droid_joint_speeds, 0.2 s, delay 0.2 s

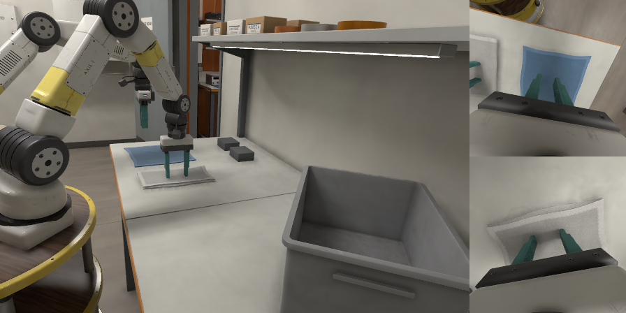R joints 5 27 -10 113 -7 38 -52, 533 -276 25, -1 0 -100, -69 73 0, 57. L joints -14 42 12 71 -17 72 -17, 669 -36 154, 0 0 -100, 72 70 0, 30. Camera -386 -834 473, 89 32 -33, 36 -93 6

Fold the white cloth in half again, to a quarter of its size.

[0.01, 0.06, 0.00, 0.00, 0.00, -0.05, 0.00, 0.51, 0.00, 0.00, 0.00, 0.00, 0.00, 0.00, 0.00, 0.73]
